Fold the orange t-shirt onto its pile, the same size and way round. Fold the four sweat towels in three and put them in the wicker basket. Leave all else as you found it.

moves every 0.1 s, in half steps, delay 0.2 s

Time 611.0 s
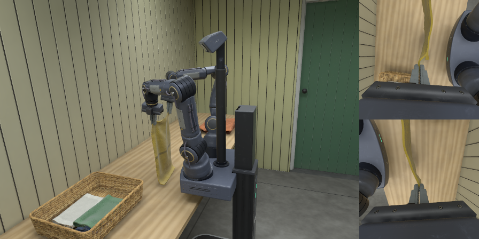C516 R473610650487599506409486538003e556549666 L453612602497596529591514462003e496549519

R451532520 L451532520500500500500
R453532519 L455534519
R455534519 L455534519
R455536517 L455536517
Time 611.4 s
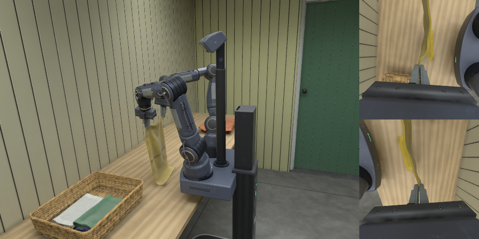C516 R462617655487599506409486538003e545549670 L443619606498596529591514462003e486549525

R455538517 L457536517
R457540517 L457538517
R459540517500500502500 L459540517
R459540517 L459542517
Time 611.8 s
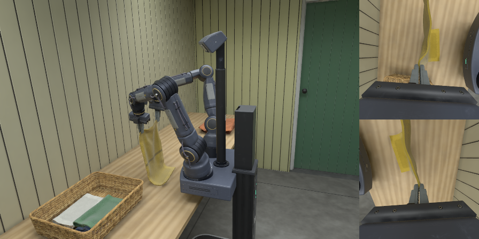C516 R452625659487599506409486538003e535552673 L433627610498596529591514462003e477551531

R459542517500500502500 L461542515500500502500
R461542517 L463542515
R461544517500500502500 L463544515502500502500
R461546517 L461546515
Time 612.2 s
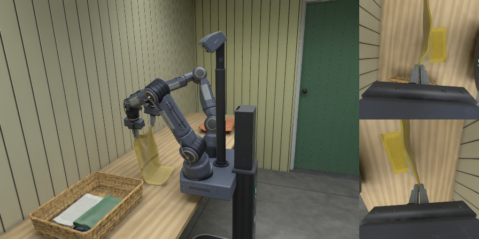C516 R443634662486599506409485538003e525555676 L424636614498596529591514462003e468554536

R461546515502500502500 L463546515500498502500
R461544515 L463544517
R461544515 L463544517500500502500
R461544517500500502500 L461544515502500502500
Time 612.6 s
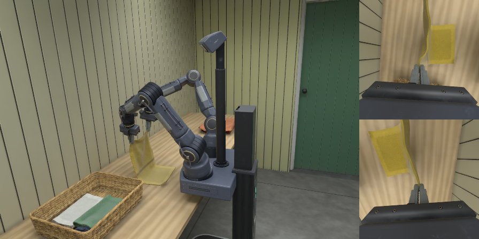C516 R435644666486599506409484538003e516560678 L416646618497595529591515462003e460558542

R461546517 L461546515502500502500
R461544517500500502500 L461544515
R459544517 L461542517500500502500
R459542517502500504500 L461542517500500504500
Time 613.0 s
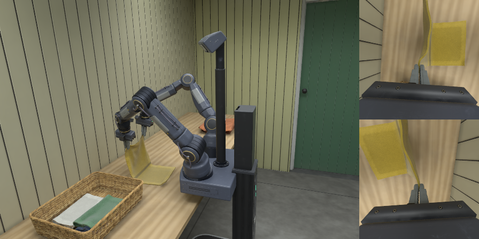C516 R426653670485599507409483538003e507565680 L407655621496595530591516462003e452564547

R459542517 L459542517502500504500
R457540517502500506500 L459540515502500506500
R457540517502500506500 L457540517502500506500
R457538517502500506500 L459540517502500506500
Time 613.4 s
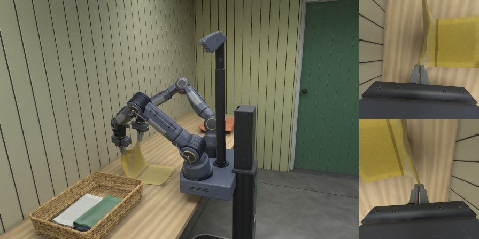C516 R417662674483598508409482538003e498572681 L399664625494595531591518462003e445571552

R457540517502500506500 L457540517502500506500
R459538517 L461538515502500506500
R463534517502500506500 L465534515
R467530514e474542506 L467530514502500504500
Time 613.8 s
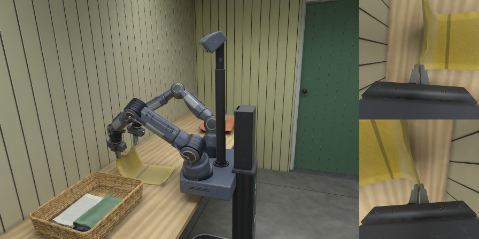C516 R408671677480597509410478537003e490580681 L389673629490594532590522462003e439579557

R469528512500500504500 L469526514502500504500
R473524510500500504500 L475522512502500504500
R477520510 L477520510500500504500
R482516507502500504500 L480516505500500504500
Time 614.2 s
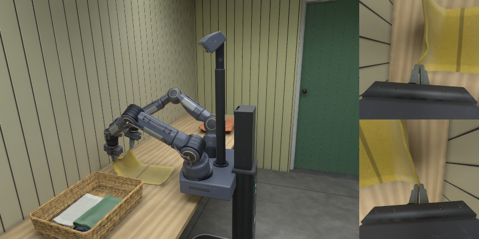C516 R400678681477597510411475537003e485588682 L382680632488594533589524463003e435587560

R486514507 L484514505
R488510505 L488510505502498502500
R492506503500500502500 L494508504
R496502500 L496502500500500502500
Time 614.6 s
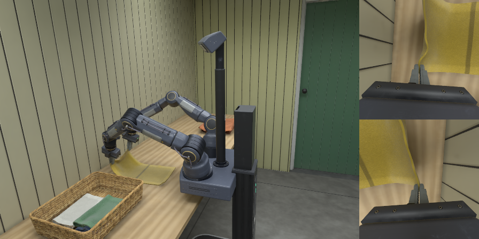C516 R396682682475596511411473537003e482593682 L377684633487593534589526463003e433592563

hold
R502498500
L504498500
hold
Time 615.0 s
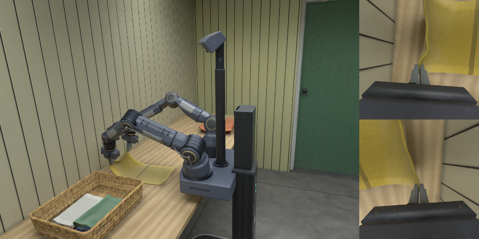C516 R394683683474596511411472537003e481594681 L376685634486593534589527463003e432593563

hold
R508496497 L508496497
R514492495500500498500 L514492495500498498500
R523490490500498496500 L521490490
R529488486498498494500 L527488488498498496500
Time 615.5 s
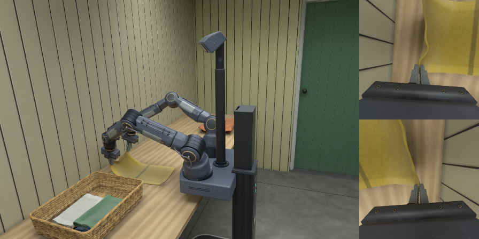C516 R395683683474596511411472537003e481594681 L377685634486593534589527463003e432593563

R537488485498498494500 L535488485498498494500
R543488483497496492500 L541488485497498492500
R547490482497496492500 L545492483497498492500
R547492481495496490500 L545492483497496492500
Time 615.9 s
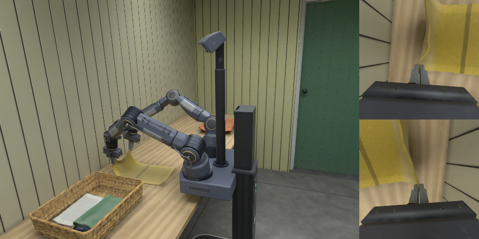C516 R400681681478597509410476536003e484590682 L382683632488594533590524464003e434588562

R547494481495496490500 L545494483497496492500
R545496481497496492500 L545496483497498492500
R545498481498498494500 L545498483497498492500
R545500483498498494500 L543500483498498494500
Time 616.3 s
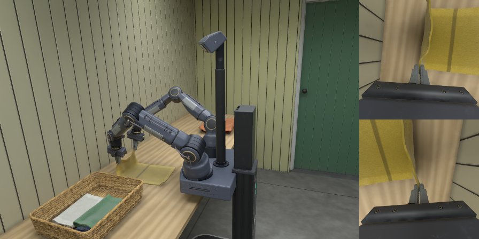C516 R409680677483598506408482534003e488585683 L391682628492595531592519466003e437583559

R545504483 L543502483
R543510485 L543506485500500498500
R543514485 L543510485
R543518485 L541516485
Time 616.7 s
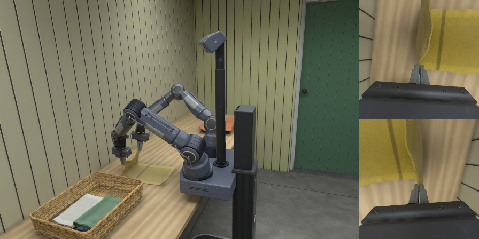C516 R418680673487599505407486533003e492581684 L399682625495596529593515467003e439579557

R541520485 L541518485
R539520485 L539518485
R537520485500500502500 L537520485500500502500
R535522487502500506500 L535522487502500506500
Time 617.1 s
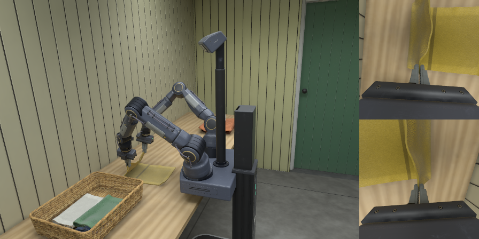C516 R426684670487599505407486533003e494578684 L408685622496595529593514467003e441576556

R533524488503500508500 L533524490503500508500
R531528488503500508500 L531524490503500508500
R529530490502500506500 L527528488503500508500
R527528490502500506500e489500487 L525528490502500506500
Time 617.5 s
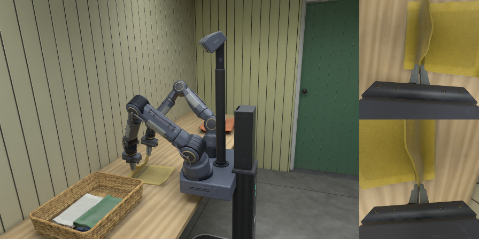C516 R433689668483598506407482533003e496575682 L415690619493595531593518467003e443574557

R523526490502500506500e487500485 L523526492502500506500
R520524493502500506500e485500481 L520522493500498506500
R516522493502500504500 L516520493500500506500
R514518495502500504500 L512516495
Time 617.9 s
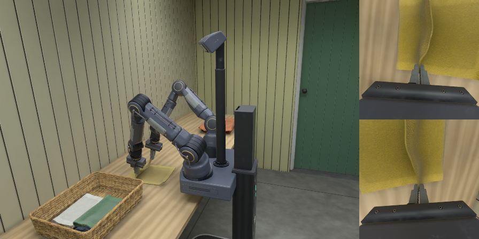C516 R439695666479597508408477533003e494574679 L420696617488594532592523467003e444574562

R510512495 L510512497502500502500
R508508497 L508508497
R506504500 L506504498500500502500
hold
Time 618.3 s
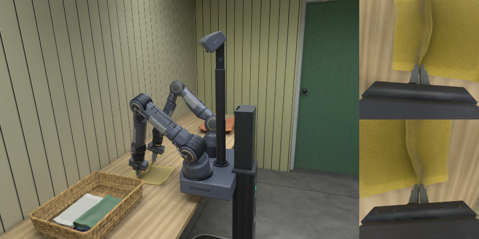C516 R441699665476597509409475532003e491574674 L422700617486593533591525468003e445574567

R502498498500498502500
hold
hold
hold
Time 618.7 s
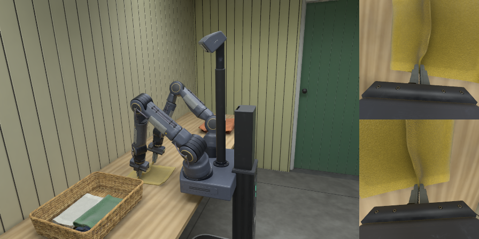C516 R442700665476597509409474532003e491574674 L423700616485593533591526467003e446574568

hold
hold
R502500502
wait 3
R502498498500500500510 L504498500500500500510
